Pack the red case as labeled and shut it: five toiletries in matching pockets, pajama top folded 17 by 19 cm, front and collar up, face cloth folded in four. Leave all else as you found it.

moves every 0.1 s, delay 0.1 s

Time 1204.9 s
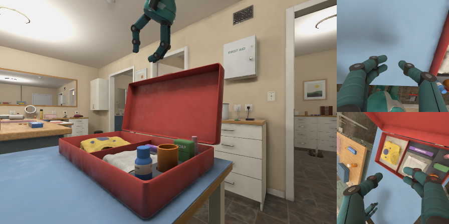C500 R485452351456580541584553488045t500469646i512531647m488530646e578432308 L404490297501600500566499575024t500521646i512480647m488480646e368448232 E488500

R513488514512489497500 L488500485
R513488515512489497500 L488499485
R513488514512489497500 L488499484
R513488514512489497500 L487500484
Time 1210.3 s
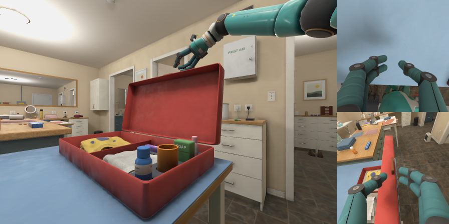C500 R513445406430549551564513576025t500479645i512521646m488521646e580450314 L382490269500600500566499575024t500521646i512480647m488480646e368448198 E488500

R484512509t500499501i500500501m500500501
R485512510i500502501m500502501
R487509509
R490507507
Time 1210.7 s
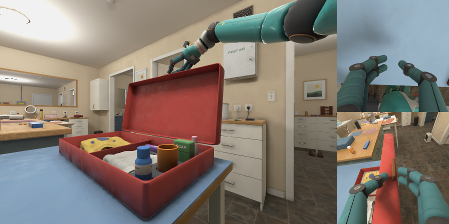C500 R506451410430550551564512576023t500480645i512520647m488520646e573451316 L382490269500600500566499575024t500521646i512480647m488480646e368448198 E488500

R493504505
R496503503t500499500
hold
hold
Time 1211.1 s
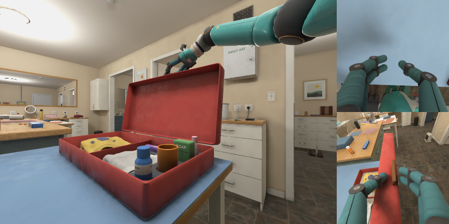C500 R503452412430550551564512576026t500478646i512521647m488521646e568452317 L382490269500600500566499575024t500521646i512480647m488480646e369448198 E488500

R500500500
hold
Rt500505500i500496500m500496500
Rt500506500i500495500m500495500
Ri500495500
Rt500506500i500495500m500495500
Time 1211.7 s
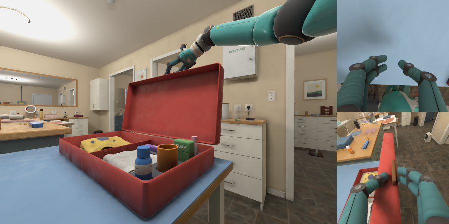C500 R503452412430550551564512576018t500483646i512517647m488518647e568452317 L382490269500600500566499575024t500521646i512480647m488480646e368448198 E488500

Rt500506500i500495500m500501500
Ri500495500m500501500
Rt500506500i500494500
Rt500506500i500499500
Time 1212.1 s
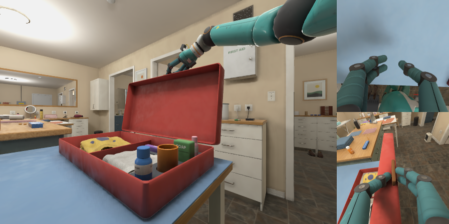C500 R504452412430550551564512576010t500489646i512513647m488519647e568452317 L382490269500600500566499575024t500521646i512480647m488480646e368448198 E488500

Rt500506500
Rt500504498i500495498m500496499
Rt500510494i500487495m500490497
Rt500516490i500482492m500484494
Rt500518490i500482492
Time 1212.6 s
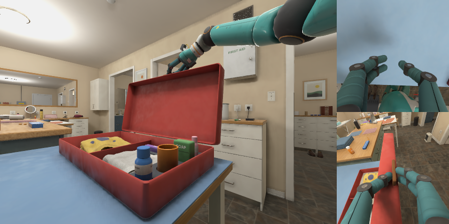C500 R503452412430550551564512576006t500491645i512512647m488517647e568452317 L382490269500600500566499575024t500521646i512480647m488480646e368448198 E488500

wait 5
R500500500
hold
hold
hold
R499499498
R497499496501500499500
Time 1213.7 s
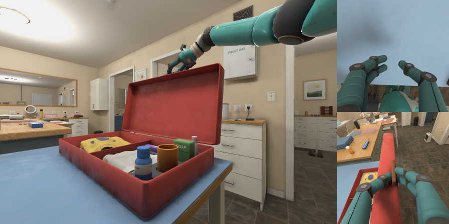C500 R503452412430550552564512576005t500492645i512512647m488516646e568452317 L382490269500600500566499575024t500521646i512480647m488480646e368448197 E488500

R494498493502500497500
R492497490503499496500
R489497486504499496500e513495497
R487497484505500495500 Le499503502
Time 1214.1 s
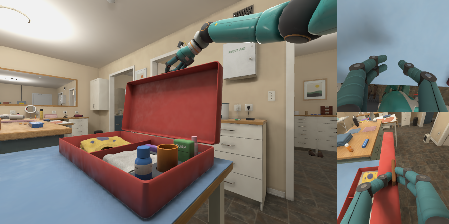C500 R501451409432551553564507576005t500492645i512512647m488516646e570451317 L382490269500600500566499575024t500521646i512480647m488480646e368448198 E488500

R485498482506500494500
R485499481506500493500
R485500481505499493500
R485501482505499494500
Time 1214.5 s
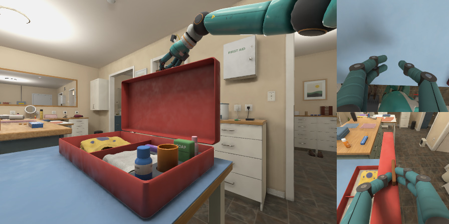C500 R494449401437552558565492576005t500492645i512512647m488516646e576448315 L382490269501600501566499575024t500521646i512480647m488480646e368449198 E488500

R485502482505500494500
R486503482505500493500
R486504483505500493500
R486505483505500493500
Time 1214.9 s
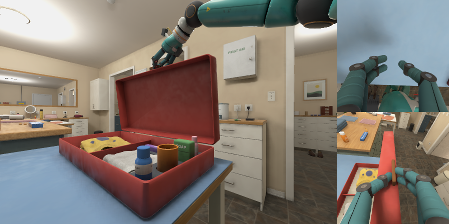C500 R487449393442552563563480575005t500492645i512512647m488516646e577445313 L382490269500600500566499575024t500521646i512480647m488480646e368449198 E488500

R486506482505500493500
R486507482505500493500
R486508483505501493500e495492498
R487509483505501493500e494491498
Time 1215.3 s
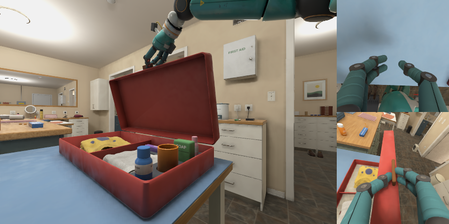C500 R481450386447551568561467572005t500492645i512512646m488516646e575441312 L382490269500600500566499575024t500521646i512480647m488480646e368449198 E488500

R487510484505500493500
R487511484505500493500
R488512484505501493500
R488512484505501493500
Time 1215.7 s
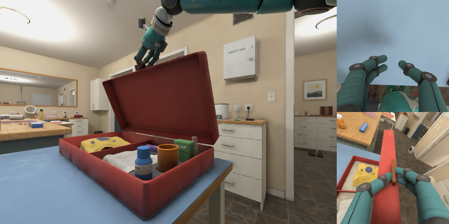C500 R475453378452549573558455568005t500492645i512511646m488516646e572439312 L382490269500600500566499575024t500521646i512480647m488480646e368449198 E488500

R488513485504501493500
R489514485504501493500
R489515485505501493500
R489515486505502493500
